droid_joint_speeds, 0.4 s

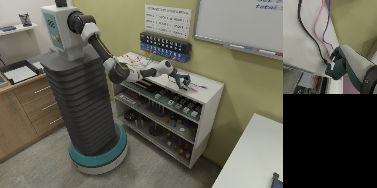R joints -7 48 82 2 -42 18, 401 -649 877, -5 -58 -81, 98 -17 6, 8, tips 17 31 106, 18 63 108, 6 44 74, -10 40 66, -21 39 59. Torso joints 413. Base. Camera -526 -1111 1549, 59 56 -58, 67 -74 -3

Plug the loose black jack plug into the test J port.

[0.04, -0.08, -0.10, -0.04, 0.08, -0.04, 0.92, 0.000, 0.000, 0.000, 0.000, 0.000, 0.000, 0.000, 0.000, 0.000, 0.000, 0.000, 0.000, 0.000, 0.000, 0.000, 0.000, 0.000, 0.000, 0.000]
